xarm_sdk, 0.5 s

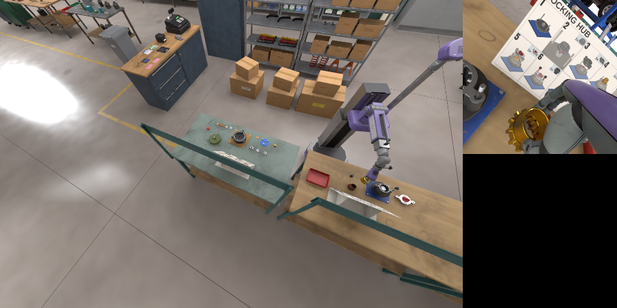R 698 -61 133, 0 0 -100, 95 -33 0, 47, tips 15 14 122, 24 76 123, 6 76 123, -8 28 65, -17 31 57. Base. Camera 1361 -1116 1626, -45 -16 -88, -17 98 -9
arm.set_servo_cartesian([697.8, -61.0, 133.3, -179.8, 0.1, 71.0])
arm.set_gripper_position(425)
arm.move_thumb(15.0, 14.2, 122.3)
arm.move_index(23.6, 76.0, 123.3)
arm.move_middle(5.7, 75.7, 123.0)
arm.move_ring(-7.6, 28.3, 65.5)
arm.move_little(-16.7, 31.0, 57.1)
base.move(0.0, 0.0, 0.0)

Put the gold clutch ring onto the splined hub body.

arm.set_servo_cartesian([720.7, 12.0, 195.3, -179.9, 0.0, 74.9])
arm.set_gripper_position(289)
arm.move_thumb(16.0, 40.3, 115.3)
arm.move_index(22.1, 61.1, 121.3)
arm.move_middle(5.5, 62.1, 119.8)
arm.move_ring(-8.2, 28.3, 63.5)
arm.move_little(-15.9, 30.8, 58.0)
base.move(0.0, -0.1, 0.0)
